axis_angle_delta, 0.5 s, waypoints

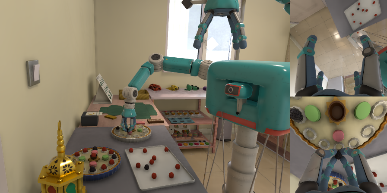R 500 -403 832, 8 7 -99, -7 100 6, 16, tips 0 -16 123, 16 0 123, 0 14 123, -15 0 123. L 523 220 1296, 0 0 -100, 0 -100 0, 126, tips 0 73 123, 73 0 123, 0 -73 123, -73 0 123. Base. Camera 952 605 1272, -47 -85 -21, -88 48 2

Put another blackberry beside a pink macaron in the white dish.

right position: 0.0 0.1 -2.8; gripper: 0.1; thumb: 0.0 0.5 -0.2; index: -0.5 0.0 -0.3; middle: 0.1 -0.7 -0.3; ring: 0.5 -0.1 -0.2
left position: 0.0 0.0 0.0
